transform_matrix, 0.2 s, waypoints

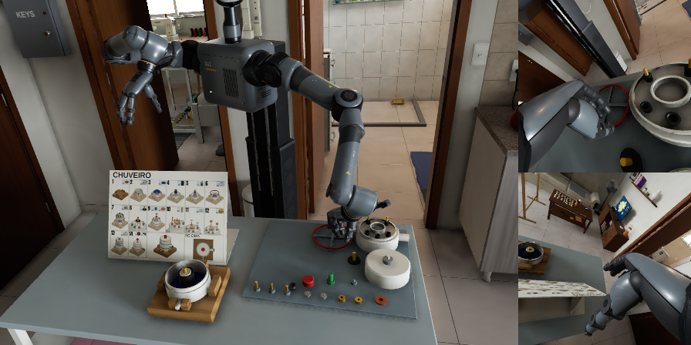R 504 24 1291, 0 0 -100, 100 0 0, 96, tips 17 -13 122, 29 106 123, 6 107 125, -18 107 121. L 238 607 903, 0 0 -100, 40 91 0, 18, tips 17 -30 124, 25 -64 125, 6 -64 125, -13 -40 66. Camera 1138 1142 1717, -63 -61 -48, -66 74 -8
right matrix: 0.000 1.000 0.000 0.504 1.000 0.000 0.000 0.024 0.000 0.000 -1.000 1.291; gripper: 0.096; thumb: 0.017 -0.013 0.122; index: 0.029 0.106 0.123; middle: 0.006 0.107 0.125; ring: -0.018 0.107 0.121
left matrix: -0.914 0.405 0.004 0.238 0.405 0.914 -0.003 0.607 -0.005 -0.002 -1.000 0.903; gripper: 0.018; thumb: 0.017 -0.030 0.124; index: 0.025 -0.064 0.125; middle: 0.006 -0.064 0.125; ring: -0.013 -0.040 0.066

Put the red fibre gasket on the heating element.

right matrix: -0.001 1.000 0.000 0.505 1.000 0.001 -0.001 0.024 -0.001 0.000 -1.000 1.291
left matrix: -0.912 0.410 -0.002 0.240 0.410 0.912 0.000 0.607 0.002 -0.001 -1.000 0.891; thumb: 0.017 -0.029 0.124
